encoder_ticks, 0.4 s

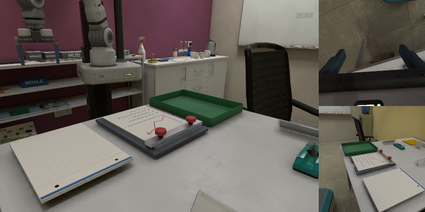R joints 46 17 119 0 44 -46, 366 -315 215, 0 0 -100, 0 100 0, 110. Torso joints 486. Base. Camera 1321 -293 318, -83 45 -32, 47 88 1
2569,2243,3398,2048,2551,1526,110,486,0,0,2048

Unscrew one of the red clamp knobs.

2567,2246,3395,2046,2552,1530,110,486,9,0,2048
